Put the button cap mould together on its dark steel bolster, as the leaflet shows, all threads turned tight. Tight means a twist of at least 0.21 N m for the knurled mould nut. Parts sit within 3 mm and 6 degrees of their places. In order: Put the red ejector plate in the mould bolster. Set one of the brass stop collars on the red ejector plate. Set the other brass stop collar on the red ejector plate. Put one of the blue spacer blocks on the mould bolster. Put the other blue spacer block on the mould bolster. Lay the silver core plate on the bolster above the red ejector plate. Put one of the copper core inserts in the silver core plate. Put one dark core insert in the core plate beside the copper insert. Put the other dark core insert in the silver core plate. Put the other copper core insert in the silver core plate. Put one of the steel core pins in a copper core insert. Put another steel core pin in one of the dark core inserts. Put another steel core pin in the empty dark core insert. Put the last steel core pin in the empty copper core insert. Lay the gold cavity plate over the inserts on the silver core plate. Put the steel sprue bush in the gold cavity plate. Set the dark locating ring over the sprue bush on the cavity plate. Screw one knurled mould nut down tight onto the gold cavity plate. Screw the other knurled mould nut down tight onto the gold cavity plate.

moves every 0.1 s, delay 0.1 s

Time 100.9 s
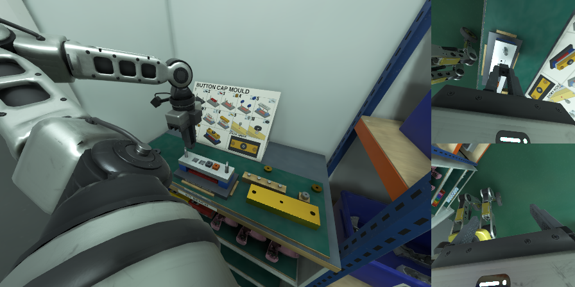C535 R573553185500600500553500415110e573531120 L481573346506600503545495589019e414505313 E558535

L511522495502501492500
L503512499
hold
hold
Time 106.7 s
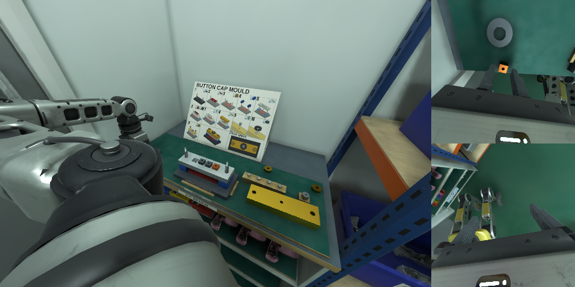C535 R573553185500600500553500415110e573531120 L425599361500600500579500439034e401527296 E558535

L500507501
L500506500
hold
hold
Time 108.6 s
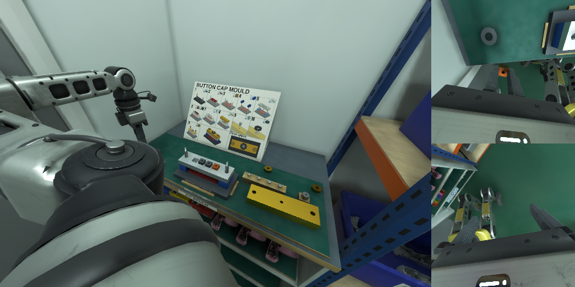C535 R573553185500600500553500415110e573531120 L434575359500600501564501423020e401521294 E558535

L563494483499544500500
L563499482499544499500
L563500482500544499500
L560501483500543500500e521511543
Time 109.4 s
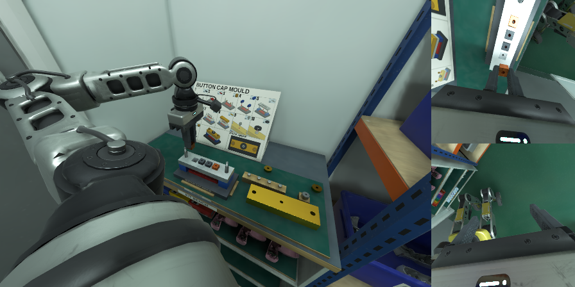C535 R573553185500600500553500415110e573531120 L480571346498600504456503410020e413525321 E558535

L500526502507500502500
L499520502507500502500
L499511501
hold
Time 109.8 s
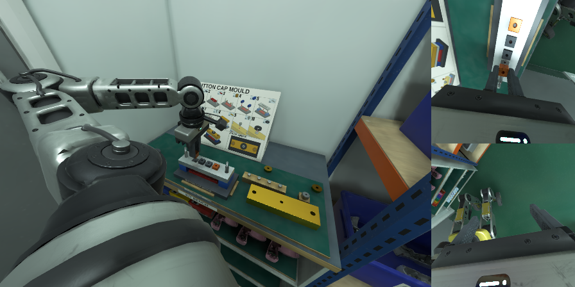C535 R573553185500600500553500415110e573531120 L482581346495599515452511413020e414524321 E558535

hold
hold
L500502500501499500500
L499505500
L499506500
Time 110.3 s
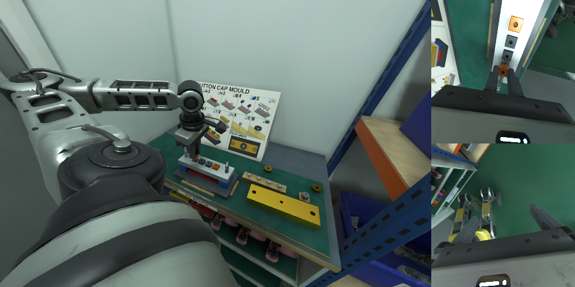C535 R573553185500600500553500415110e573531120 L482582346495599516453512413020e414524321 E558535

L500504500
L501502498
L501501496499500500500
L501501497495500498500
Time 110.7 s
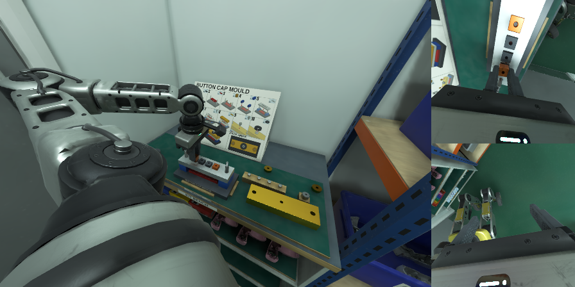C535 R573553185500600500553500415110e573531120 L481584346495598517453512413020e414524321 E558535

L500502500491500497500
L499503501489500497500
L499504501489500497500
L499504501493500498500
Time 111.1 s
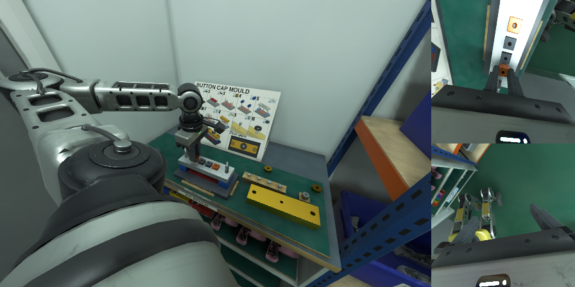C535 R573553185500600500553500415110e573531120 L482585346498600506453504412020e414524321 E558535

L499505501
hold
hold
L499507500
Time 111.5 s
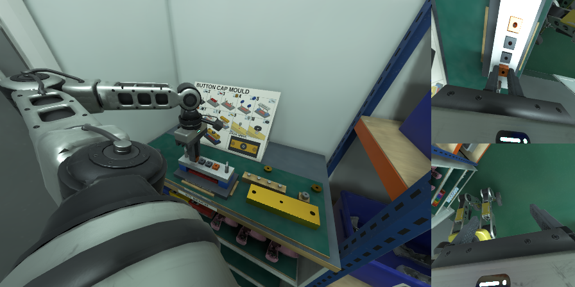C535 R573553185500600500553500415110e573531120 L481586347500600500453500412020e414524321 E558535

L499510500
L499513500
L499514500
hold
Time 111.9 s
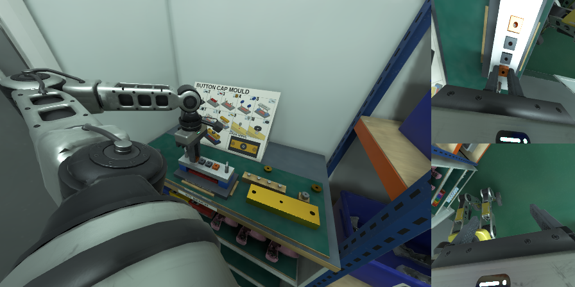C535 R573553185500600500553500415110e573531121 L481587347500600501453501412020e414524322 E558535

hold
L499506500
L499502500e501503501
L499501500e501503501
Le501501501
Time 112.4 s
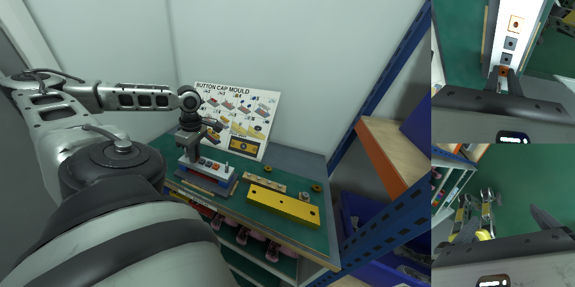C535 R573553185500600500553500415110e573531120 L481587346500600500453500412020e414524321 E558535

hold
hold
L500501500500500500510
hold
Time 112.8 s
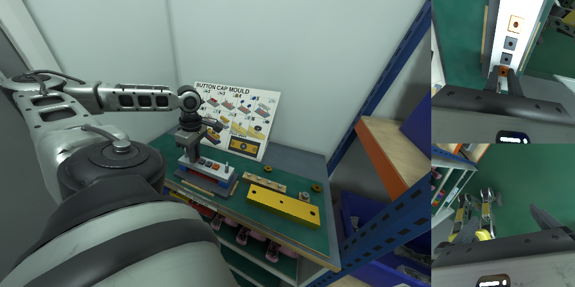C535 R573553185500600500553500415110e573531120 L481587346500600500453500412020e414525321 E558535

hold
hold
L500498500
L502487500
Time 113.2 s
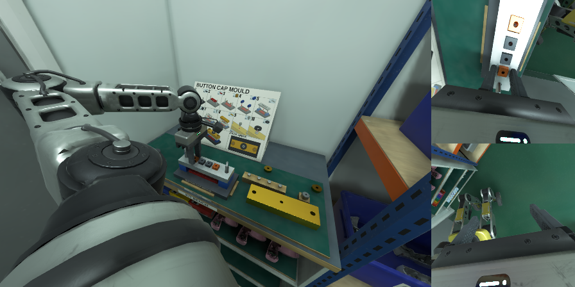C535 R573553185500600500553500415110e573531120 L481587346500600500453500412030e414525321 E558535

L507475498
L524469493
L542471488
L557482484
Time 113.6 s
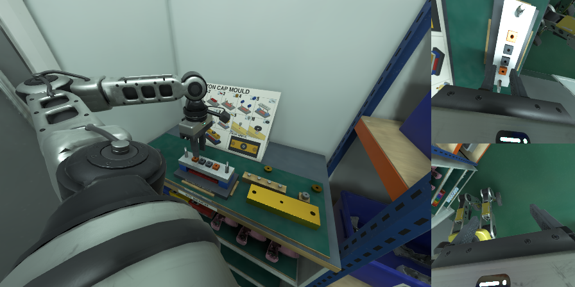C535 R573553185500600500553500415110e573531120 L488577344500600500453501412030e417526325 E558535

L564494482499500500496
L567501481
L567504481500500500500e575524533
L565513481
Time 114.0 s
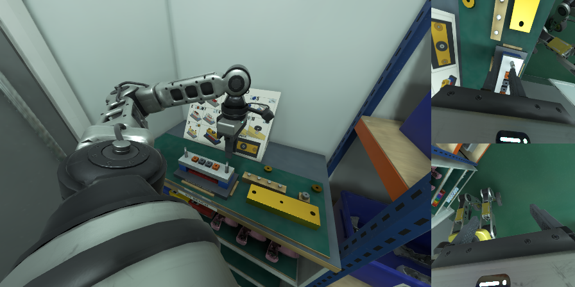C535 R573553185500600500553500415110e573531120 L515574337500600499453499412026e442535344 E558535

L563522481
L560532482
L555537483
L544532487
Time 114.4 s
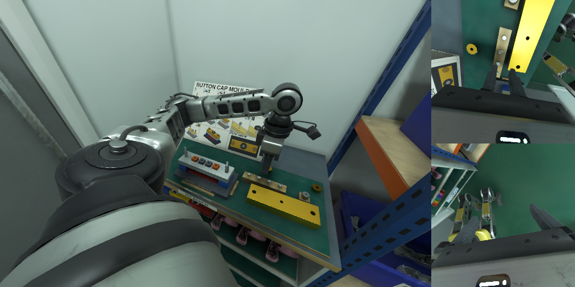C535 R573553185500600500553500415110e573530120 L542584329499600500453500412026e472544350 E558535

L530522491
L515511496
hold
hold
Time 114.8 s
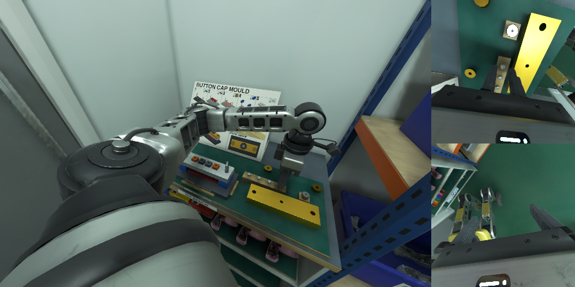C535 R573553185500600500553500415110e573530120 L553592325500600500453500412026e485549348 E558535

L500500500
L500501500
L500507500
L499513500
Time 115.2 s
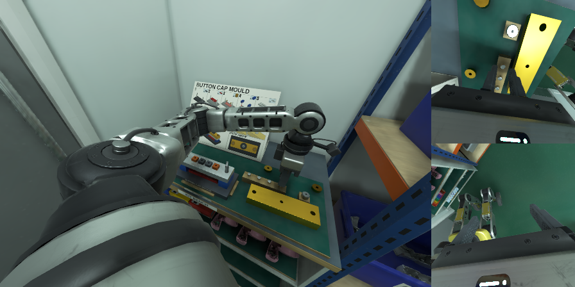C535 R573553185500600500553500415110e573531120 L553592325500600500453500412026e485550348 E558535

L499513500
L500509500
L500507500
L500506500
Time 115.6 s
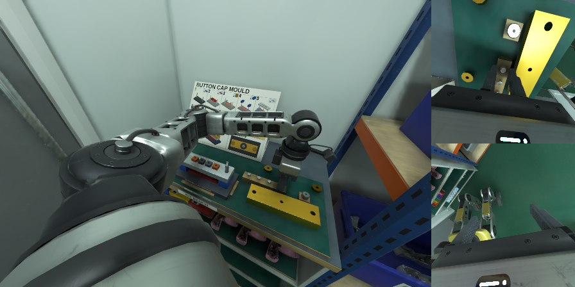C535 R573553185500600500553500415110e573531120 L553597325500600500453500412026e485551347 E558535

hold
L500501500
L500500500500500500475
hold
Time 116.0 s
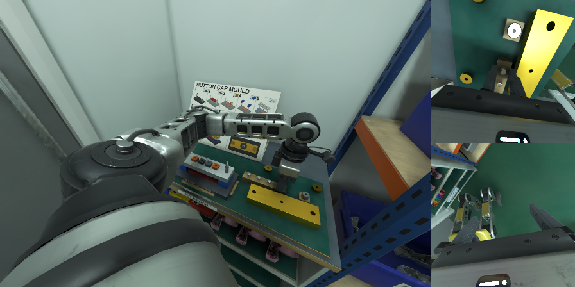C535 R573553185500600500553500415110e573531120 L553598325500600500453500412025e484552347 E558535

L500500500
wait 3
L500486500
L500470500
L495452501e501477504
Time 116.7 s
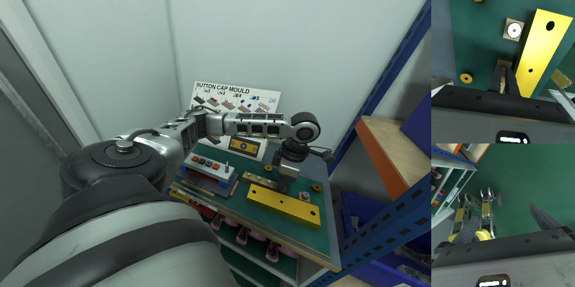C535 R573553185500600500553500415110e573531120 L553596325500600500453500412010e485551347 E558535

L488441503e495465506
L471443506e477460507
L453455509e457471506
L440474512e441485501
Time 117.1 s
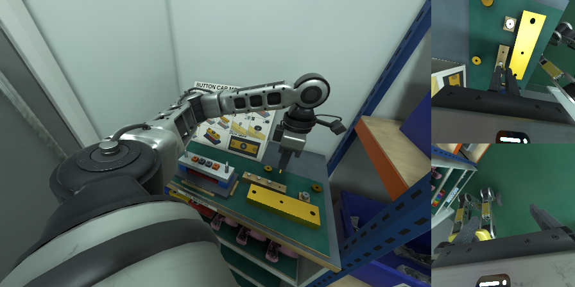C535 R573553185500600500553500415110e573531120 L546574327500600500453500412010e481539350 E558535

L433490514
L430498515
L431502514
L442511512
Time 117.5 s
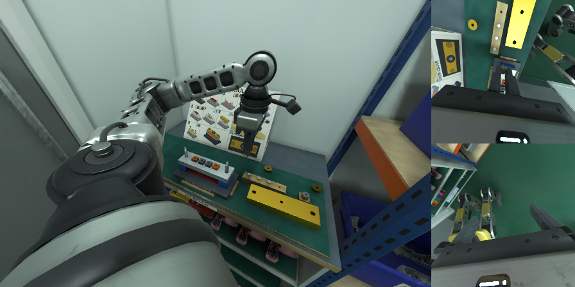C535 R573553185500600500553500415110e573531120 L519567333501600500453500412010e452534347 E558535

L456520509
L475523505
L491520502
L499512501
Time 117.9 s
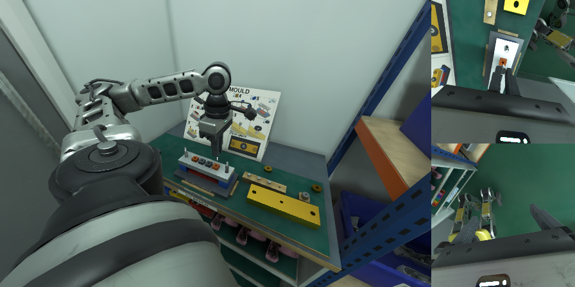C535 R573553185500600500553500415110e573531120 L500573336500600500453500412010e429532337 E558535

L500504501
hold
hold
L500502500
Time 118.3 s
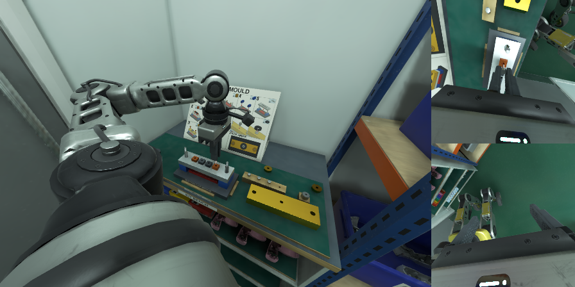C535 R573553185500600500553500415110e573531120 L500576337500600500453500412010e428532336 E558535

L499503500
L499504500
L500505500
L500506500
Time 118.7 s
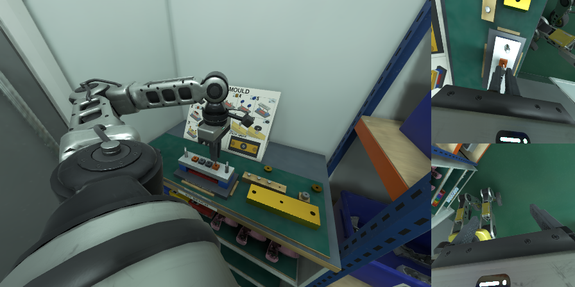C535 R573553185500600500553500415110e573531120 L500578337500600500453500412010e428532336 E558535

L500506500
L500504500
L500502500500501500500
hold
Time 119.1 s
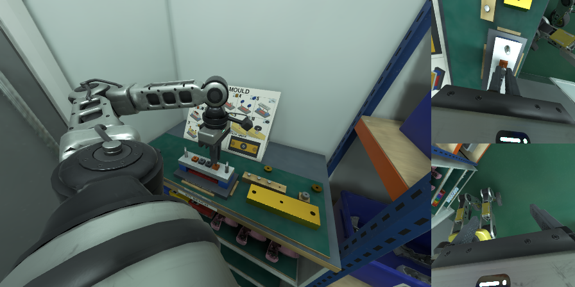C535 R573553185500600500553500415110e573531120 L500580337500600500453500412010e428532336 E558535

hold
L500507500
L500514500
L500513500
